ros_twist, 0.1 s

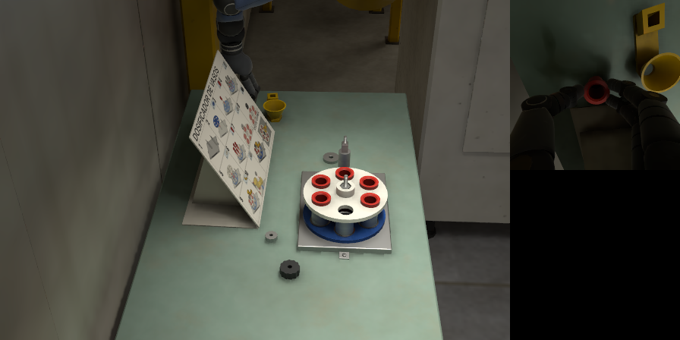R 970 -539 875, -1 0 -100, -99 12 0, 35, tips 0 -29 176, 15 29 178, -15 29 178. Base. Camera 567 1258 2009, 15 -79 -60, -99 -17 -3

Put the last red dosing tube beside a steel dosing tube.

twist: {linear: {x: 0.000, y: 0.000, z: 0.000}, angular: {x: 0.00, y: 0.00, z: 0.00}}
gripper: {position: 0.019}
thumb: {thumb_x: 0.000, thumb_y: -0.013, thumb_z: 0.004}
index: {index_x: 0.000, index_y: 0.000, index_z: 0.000}
middle: {middle_x: 0.000, middle_y: 0.000, middle_z: 0.000}
cmd_vel: {linear: {x: 0.000, y: 0.000}, angular: {z: 0.00}}
